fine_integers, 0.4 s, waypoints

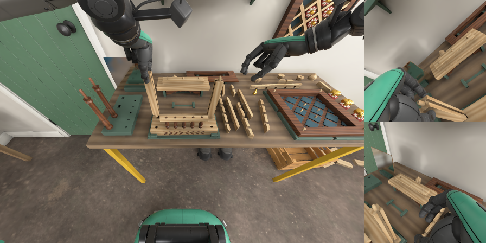R 552 -221 210, -19 53 -82, 94 35 0, 28, tips 14 25 124, 24 68 125, 6 68 125, -10 40 66, -22 39 59. L 512 102 226, 5 9 -99, -100 0 -5, 9, tips 15 -29 124, 15 -62 125, 7 -45 63, -10 -43 57, -22 -42 52. Base. Head 0 38. Camera 182 0 421, 62 0 -78, 0 -100 0
55186,-22051,21039,-14889,-21437,-4677,2844,1450,2484,12410,2397,6833,12546,637,6824,12516,-1005,4043,6615,-2163,3924,5948,51246,10243,22622,-21526,21522,423,933,1506,-2917,12397,1533,-6187,12535,657,-4514,6325,-986,-4279,5684,-2161,-4151,5183,0,0,0,2,6683

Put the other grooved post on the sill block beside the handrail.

55182,-22069,21029,-14889,-21436,-4677,2891,1467,2404,12409,2389,6866,12550,636,6829,12513,-1006,4043,6562,-2171,3941,5898,51534,10133,21914,-21621,21430,434,0,1631,-3602,12218,1636,-5465,12326,653,-4523,6352,-993,-4281,5677,-2152,-4166,5189,-1,18,0,32,6669
